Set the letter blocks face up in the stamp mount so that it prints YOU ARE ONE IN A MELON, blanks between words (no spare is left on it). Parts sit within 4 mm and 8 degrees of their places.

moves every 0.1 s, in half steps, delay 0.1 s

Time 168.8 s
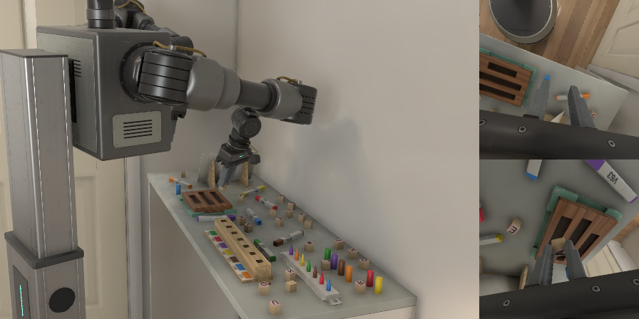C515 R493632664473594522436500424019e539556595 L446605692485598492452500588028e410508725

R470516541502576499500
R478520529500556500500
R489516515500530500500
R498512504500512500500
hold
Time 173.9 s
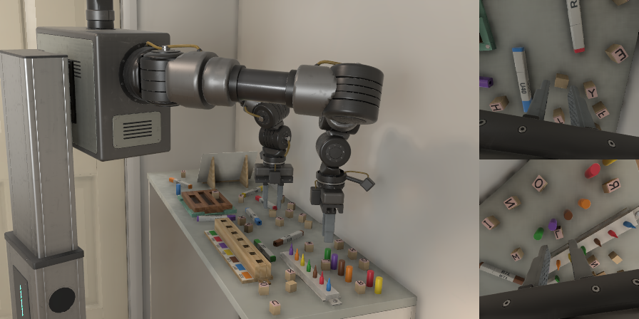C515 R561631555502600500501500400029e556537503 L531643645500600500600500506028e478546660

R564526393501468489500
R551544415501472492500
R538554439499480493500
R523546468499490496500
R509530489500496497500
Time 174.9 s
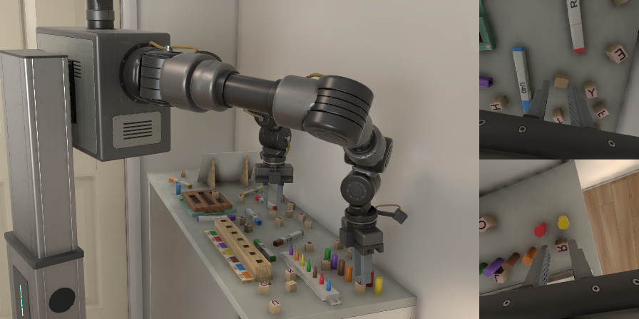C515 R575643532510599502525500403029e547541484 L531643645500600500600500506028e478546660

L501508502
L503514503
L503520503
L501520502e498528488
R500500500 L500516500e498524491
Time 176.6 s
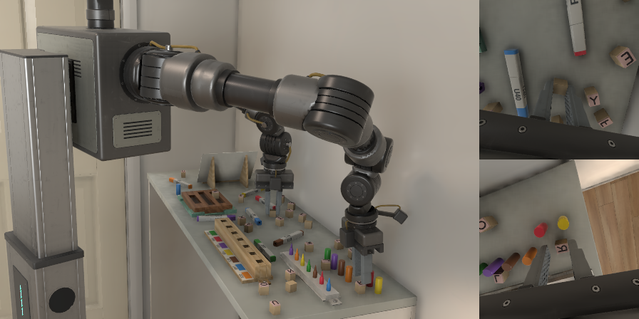C515 R575643532510599502525500403029e547541484 L532648645500600500600500506019e478551657

L500452503
L497434503
L484434509498496501500
L464450520500492503500
L434470537501488502500
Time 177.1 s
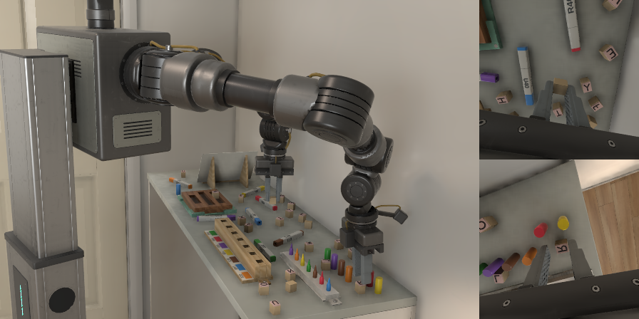C515 R575643532510599502525500403029e547541484 L531636646500600500600500507019e477543664

L411488549500484500500e454484615
L394498558497480500500e440492624
L389502560498478501500
L387506559498478501500
L393510554500478503500
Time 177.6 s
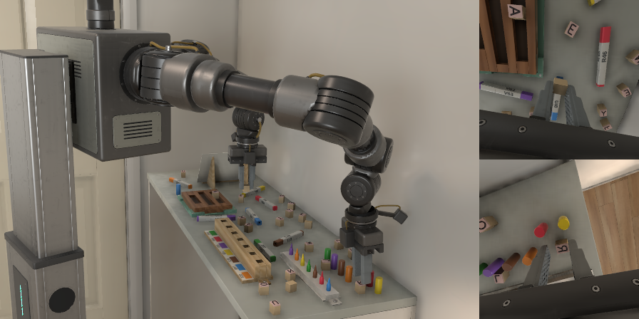C515 R575643532510599502525500403029e547541484 L509632658500600500598500521019e465539691

L416518543500484503500
L442522531501488502500
L469518516
L490510506500498500500
L498504501
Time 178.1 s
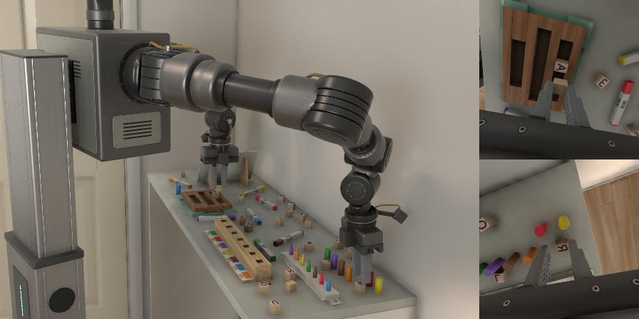C515 R575643532510599502525500403029e547541484 L490636667500600500594500534019e452542706

hold
hold
R502506499 L497508500
R502514496502498499500 L497518500
R502520496 L498522501
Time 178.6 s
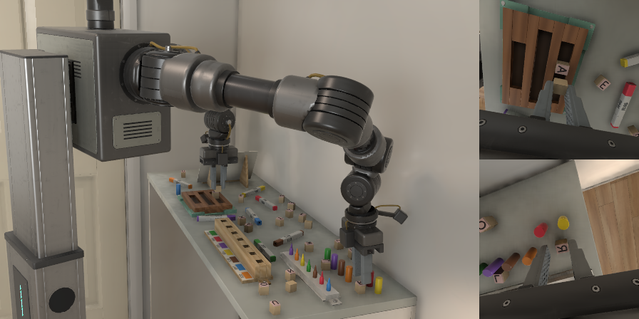C515 R575644532510599502525500403029e547542484 L489637667500600500594500534019e451543706

R502518499 L500518500
R500514500 L498516501
R498506501500500500479 L498514501
L498514504
L500512503
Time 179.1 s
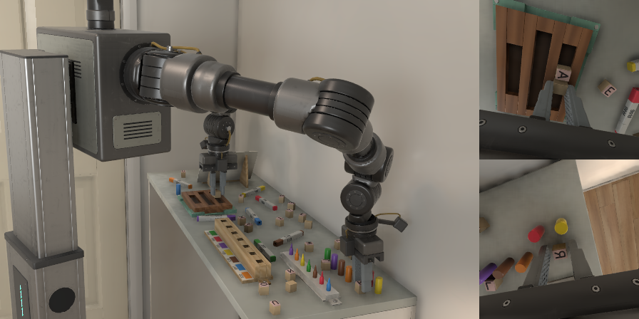C515 R576648531510599503526500403029e547543485 L489642668500600500594500534019e451546706

L498510501
L498506501e502498499
R500500500
hold
hold
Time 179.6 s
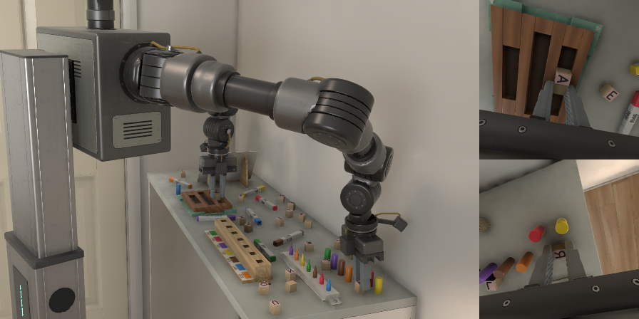C515 R576648532510599503526500403019e547543485 L489644668500600500594500534019e451547706

L500502500500500500510
L500502500500500500507
hold
hold
R500498500 L500498500
R500488500 L498488501
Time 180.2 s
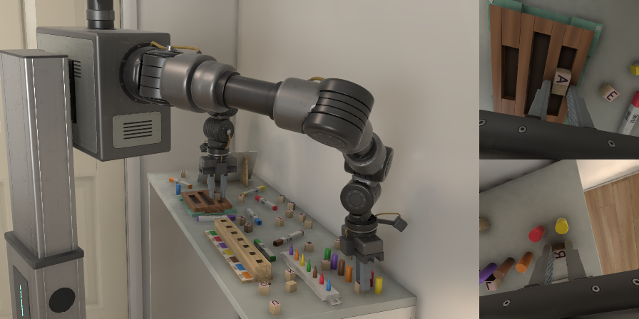C515 R576648532510599503526500403019e547543485 L489644668500600500594500534026e451547706

R500474500 L497474505502500499503
R498448501 L491450521
R495430507498498501500 L481426540
R485434526497492500500 L469410568
R469456550499484498500 L458410590e429406552
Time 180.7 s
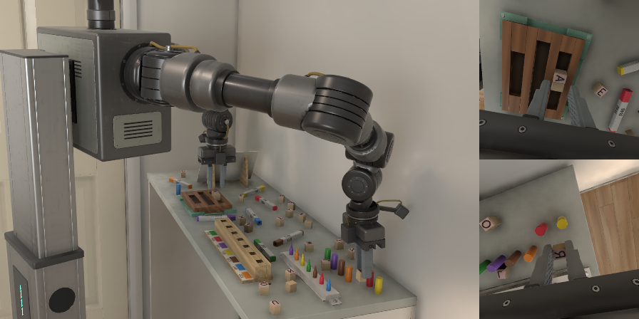C515 R576638532510599503526500403019e545540482 L487635672500600501594499534029e448540710

R451480581500474500500e531494542 L454412604e416402553
R437494605498468501500e542494572 L453414605498496501500e408418546
R429500618498464501500e550498594 L453432605498484501500e406448543
R428502619500462500500e548502601 L454462604498470501500
R426500620501460502500 L453492605500444500500
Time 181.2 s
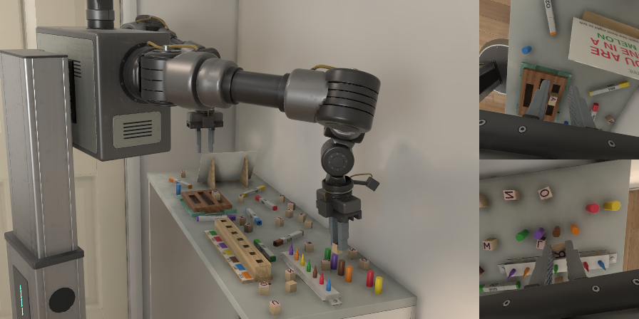C515 R563632553510599504547499412019e553538495 L476613697501600500592499538029e426520723

R427500622501460502500 L453518605500422500500
R428500619501462502500 L452550604500408500500
R428500619500462500500 L454574604500404500500
R428500619500462500500e511502646 L453590603501404502500
R427500622500462500500 L455594598501408502500e471560512
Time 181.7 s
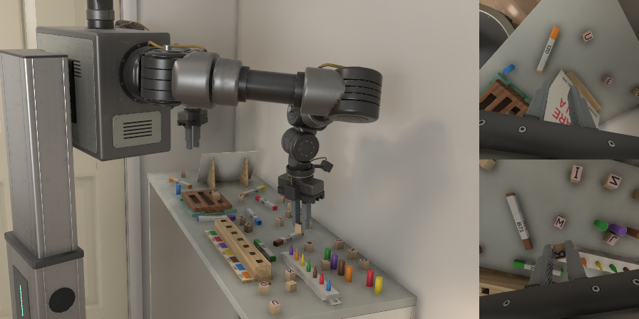C515 R544633583507599507575499433019e562541528 L464620724501600500548500587029e408528730

R429500620501462502500 L465590579500426500500
R426500617501462502500 L476582555502448499500
R426500617500460500500 L488562529502472499500
R429500618500462500500 L498538510502488499500
R428500619500462500500 L501516502
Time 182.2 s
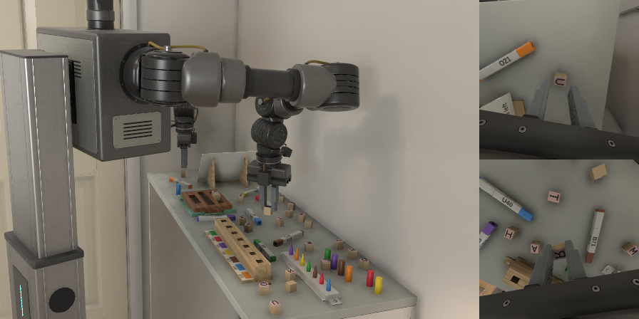C515 R525633615504600509593500463019e558542565 L455642742500600500492500600029e404542731

R426500620501462502500e439498620
R428500619503462500500
R428498619503462500500
R428500616500462500500
R429500618500462500500
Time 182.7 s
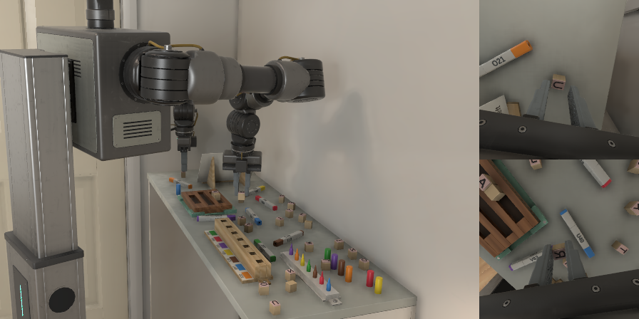C515 R506633645500599510600500496019e542542595 L455644742500600500491500600029e404543730

R429504618502462499500
R433506612503462500500
R443514593503470500500
R460520568502478499500
R480518538502488499500
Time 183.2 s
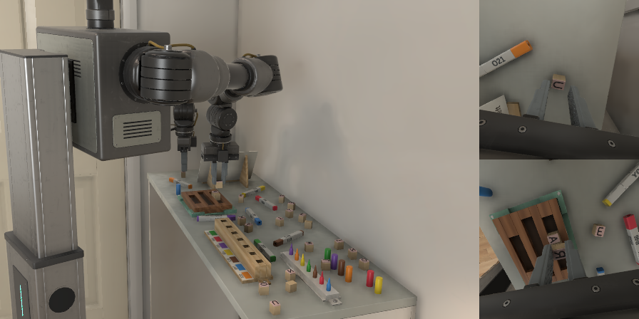C515 R489634674497600509596500529019e516543617 L455644742501600500491500600029e404543730

R495512512
hold
hold
hold
hold
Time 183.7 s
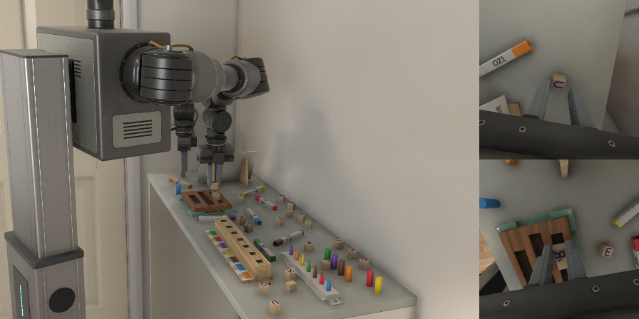C515 R486637679497599510594500534019e510545620 L456644742500600500491500600029e404543730

R498504501498498501500 L502506499500496500500
R497508500 L500514497500492503500
R496514498 L500520497500492503500
R500516497 L502520499
R500516497 L502514499
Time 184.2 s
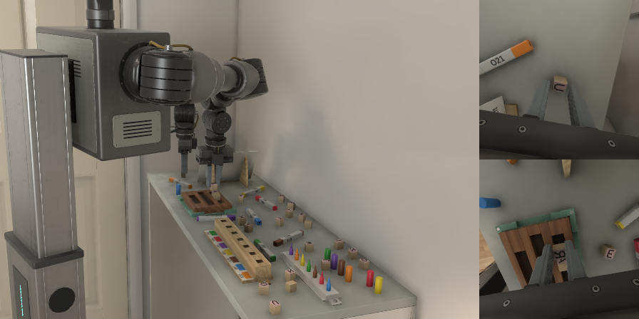C515 R485639679496600509594500535019e509546621 L456646742499600500487500599029e405545730

R502514496 L500506500500500500479
R502512496
R502512496
R500510497
R500506497
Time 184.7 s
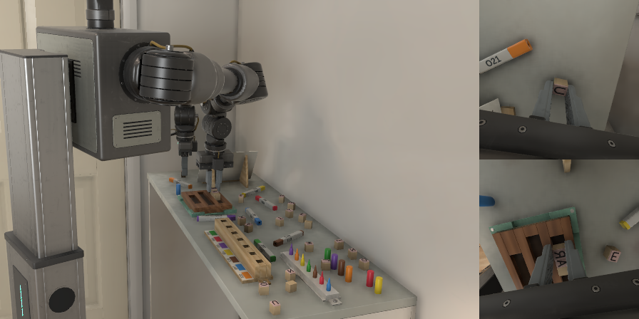C515 R485643678496600509594500534019e509548620 L456648742499600500487500599019e406546730

hold
hold
R500500500
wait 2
R500500500500500500510
R500500500500500500507
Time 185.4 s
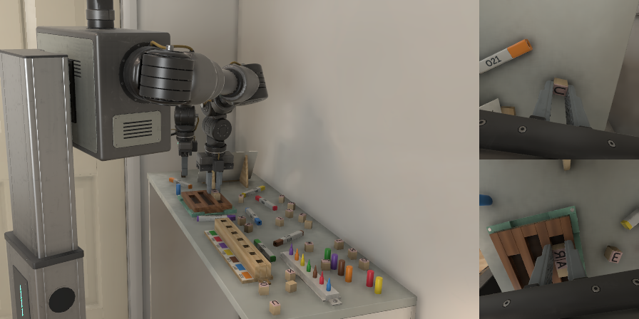C515 R486644678496600509594500534019e509549620 L456648742499600500487500599019e406546730

hold
hold
R500494497 L500494497
R500482497 L499484498
R508464485502506499500 L500460500
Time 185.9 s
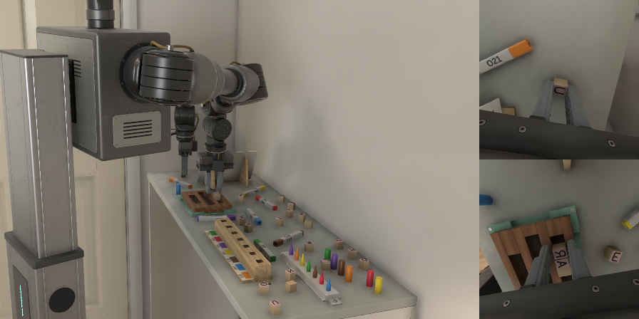C515 R486643678496600509594500534026e509549620 L456647741499600500487500599019e406546730

R521444466500516500500 L502432499
R539442438499528498500 L507412484500506500500
R556462408497540500500 L518404459500518500500
R567482388497548500500e599492424 L533402428500534500500e512432498
R574494383497552500500e593486418 L545402399500550500500e533420490
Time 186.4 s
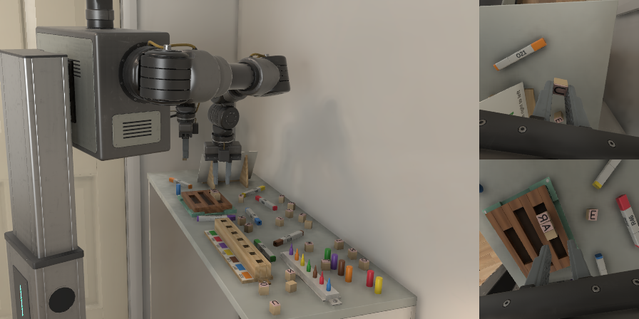C515 R494632663499600509599500512026e524542612 L458628737500600500495500600019e403537731

R572500381496554501500e582478417 L554408381500560500500e556410479
R571502380496554501500e577486411 L555418373498564501500e568420472
R569502381497552503500e573496404 L555440370498564501500e582444464
R571500382497554503500e568498395 L556468368500564500500e591470459
R572500384496554501500e558478398 L559506371500564500500e599494456
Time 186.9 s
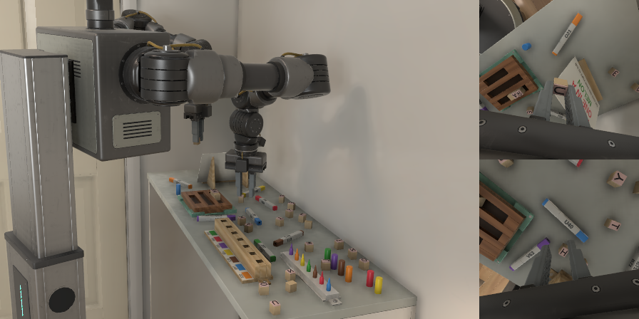C515 R513632633502600507594500466026e546539589 L472608706500600501546499589019e416517726

R572502384496552501500e550476398 L559538371500564500500
R572500384497552503500e548482386 L557566373498564501500
R569500384497552503500 L556584374497562500500
R571502382497552503500 L549594388499554498500
R571502382497552503500 L538592412500542497500e573578444
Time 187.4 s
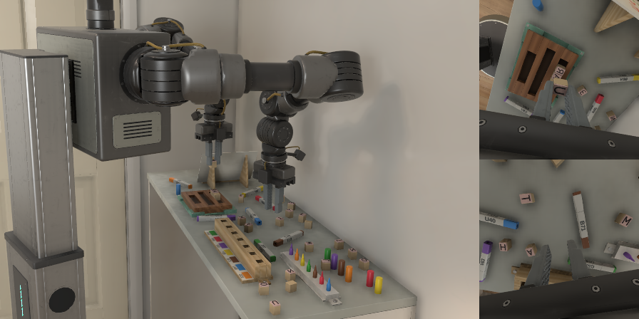C515 R531632603503600503568501427026e559535560 L486622674500600500587500550019e444523712

R569500384497552503500 L526576444500528497500e546566458
R569498384498554501500 L511554475500514500500e523548478
R568506385498552501500 L500528494e508522491
R569516387498552504500 Le500512500
R561532401498546504500 L500500500
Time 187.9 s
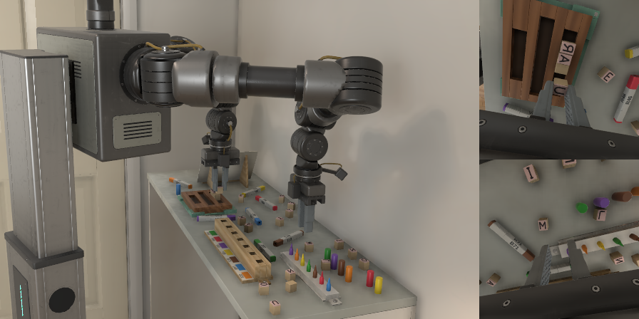C515 R550633573501600501527501404026e562535524 L491637663500600500594500534019e456537702

R546552422498536501500
R530552451499522498500
R515540477
R503520495500502500500
hold
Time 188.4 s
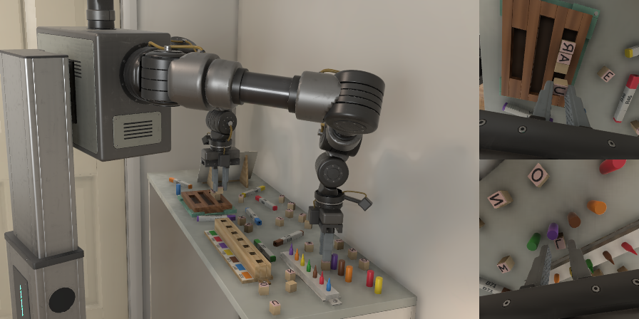C515 R559644559500600500504500400026e558541507 L491637663500600500594500535019e456538702

hold
R500500500 L500500500
hold
L500502500
R503500500 L498508501499502498500
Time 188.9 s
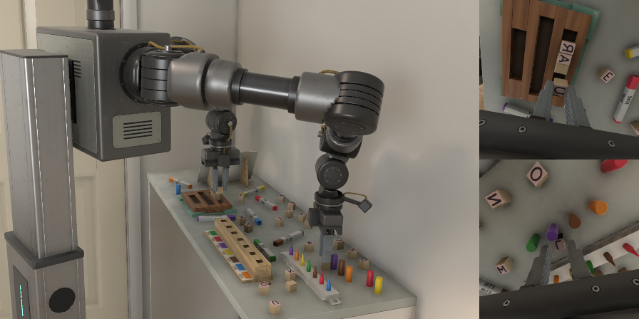C515 R559644559500600500505500400026e558542507 L491637663500600500594500535019e456538702

R503502500 L498514501
R504508499499500498500 L497518503
R503512500 L498518501
R502516499 L500516503
R500516500 L500514503
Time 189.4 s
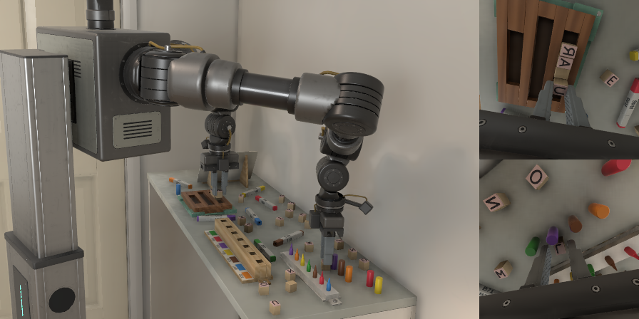C515 R559646559500600500505500400026e558542508 L491641664501600500594500534019e455540703

R500512500 L498514501
R500506500500498500482 L498512501
L498514501
L501508502
L501504502
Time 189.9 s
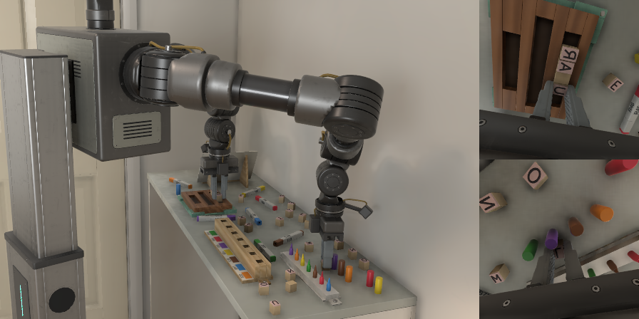C515 R559648559500600500505500400015e558544509 L490644664500600500594500534019e455543703

hold
hold
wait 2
L500500500500500500510
L500500500500500500507
hold
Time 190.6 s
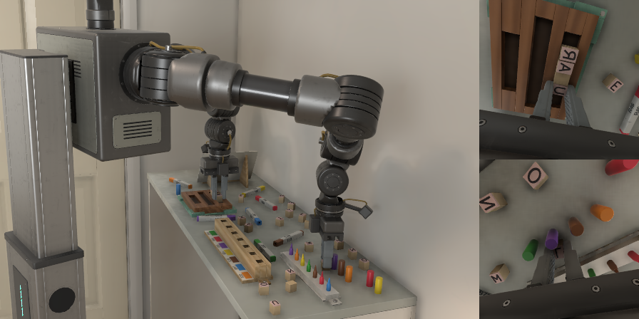C515 R559648559500600500505500400015e558544509 L490644664500600500594500534021e455543703

hold
R498494501 L498494501
R500484500 L500482503
R500464500 L499460514500506500503e496464508
R498438501 L498432535500514500500
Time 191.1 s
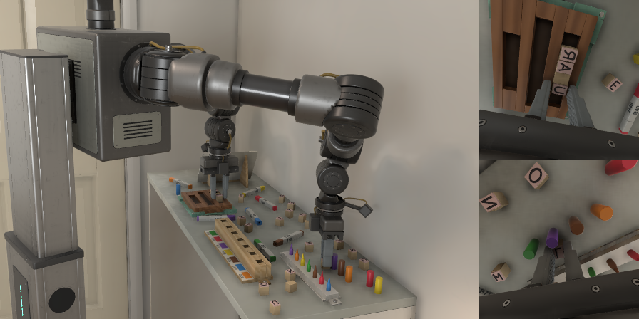C515 R559647559500600500505500400015e558543508 L491643665500600500594500534026e455542703

R491430511500490500500 L495412562500524500500
R475440526502476499500 L493404590500534500500
R456462553500452497500 L491402607500542500500
R437482577500428494500 L490404616501544502500e438414535
R424496596500412494500 L492410617501544502500e443422525
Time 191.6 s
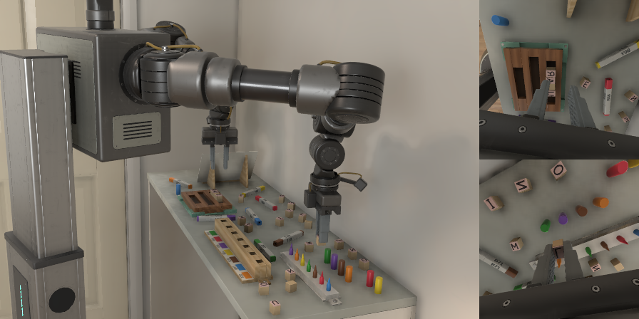C515 R555633564502600501522501403015e559537510 L489621682501600500599499510029e444524712

R416500602503406495500 L495420615500544500500e446436520
R413502605505402496500 L493456613500544500500e457468518
R412500603506402498500 L492510614500544500500e476502515
R413500605507402499500 L492558614501544502500e492538515
R413500605507402499500 L495586617501546502500e499570517
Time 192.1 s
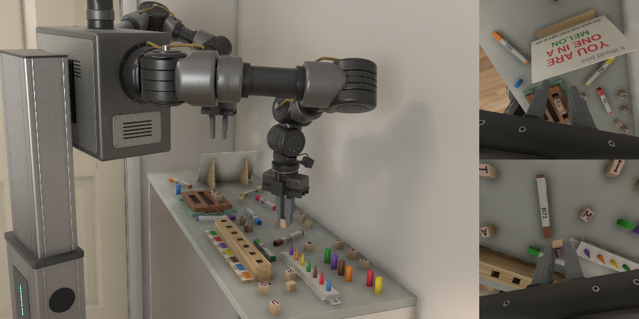C515 R534632589504600506587500451015e562538540 L487607711500600500596500472029e432512717

R416500605507404499500 L495596615502544499500e504590515
R415500604508404501500 L493600613502544499500e512596505
R413500602508402504500 L493600600502540499500e523594496
R415498601507402505500 L494598576502532499500e528594487
R415498604507402505500 L497582549502520499500e524582482
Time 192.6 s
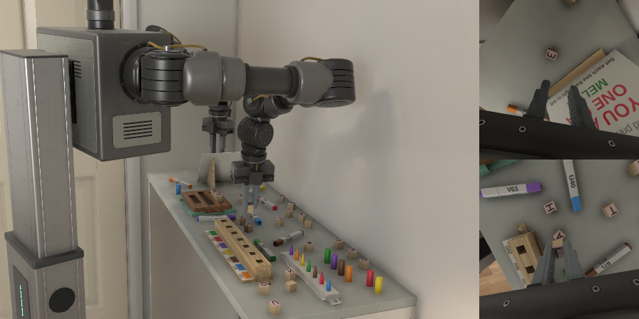C515 R511632616495599512594500535015e556540570 L485630740500600499579500438029e434533719

R416500602507404505500 L498558523503510500500
R413500602505402506500 L501532507
R413498602505402506500 L500512500
R415500601502404506500 L500502497
R417504600502406506500
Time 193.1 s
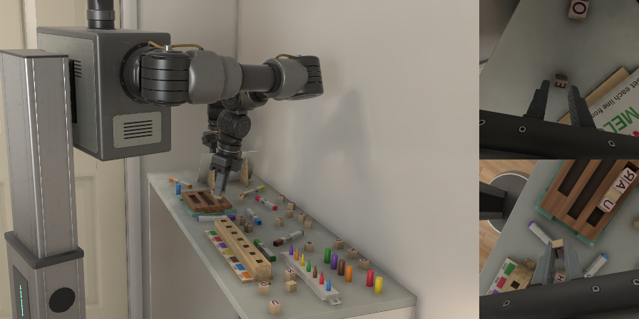C515 R489632643481598506532501595015e540540597 L485643747500600500572500431029e438545716

R426510589502416506500
R445518568501434504500
R467518544500458503500
R486514520501480502500
R498508504
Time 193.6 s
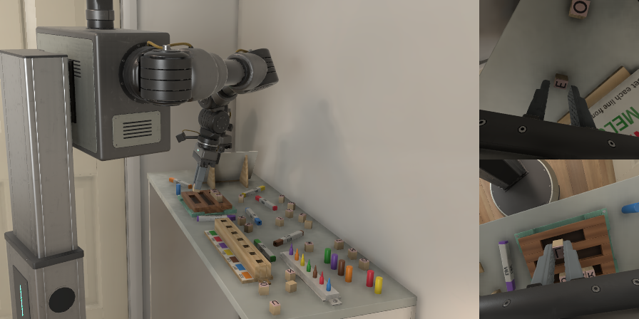C515 R472635663477597492469501595015e514539619 L485643747500600500572500431029e438545716

hold
hold
hold
hold
R497510497 L500508500
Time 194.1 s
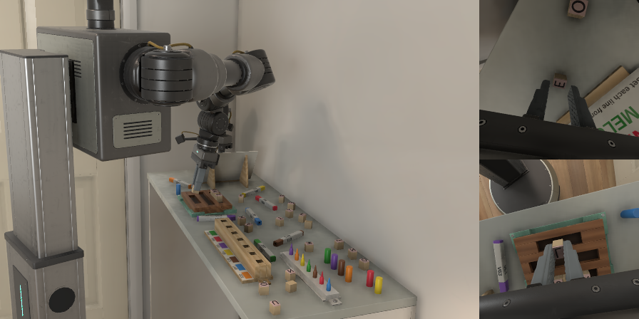C515 R472637663477597492466500594015e513540619 L485643747500600500572500431029e438545716

R496520495 L501516502499502498500
R497524497 L500522500
R499520498 L501520502
R500512500 L500514500
R503506500 L500508500500500500479
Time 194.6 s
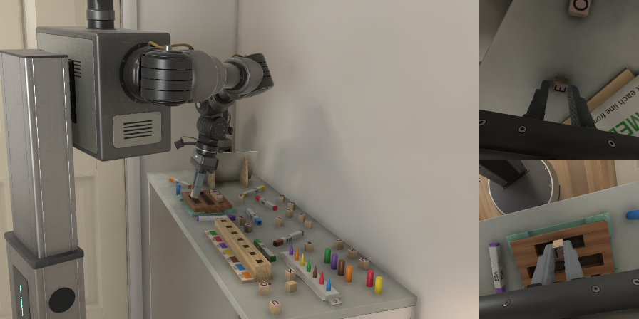C515 R472641663477597492466500594015e512543620 L485647747501600500572499430029e439548715

R503502500502500496500
R503502500502500490500
R500502500504498483500
R500502500508500478500
R497502500511500475500
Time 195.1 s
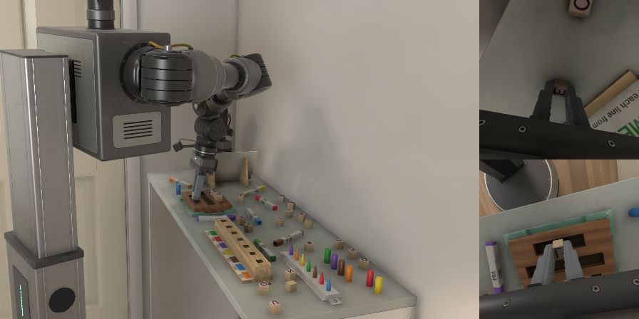C515 R472642663483598493466500594015e510543621 L485648747500600500572499430019e440549715

R499502498509500477500
R499504498506500482500
R499506498502500490500e488512505
R499508498
R499508498
